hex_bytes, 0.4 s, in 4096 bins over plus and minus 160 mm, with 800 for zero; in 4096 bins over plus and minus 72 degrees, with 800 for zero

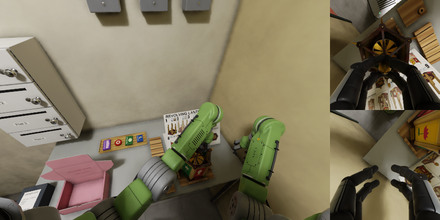R 417 617 335, 7 99 12, -86 0 50, 26, tips 18 -21 147, 18 21 147, -18 20 146, -18 -21 146. L 184 591 357, 0 100 0, -92 0 40, 0, tips 19 4 146, 18 -7 146, -18 -5 146, -18 6 145. Base. Camera 841, 0 67 74, 100 0 0

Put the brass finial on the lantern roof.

800800800800800800CBF8008008008008008008008008008008008007FB8008037FF804D46FFF800800800800800800800800800800800800800800800
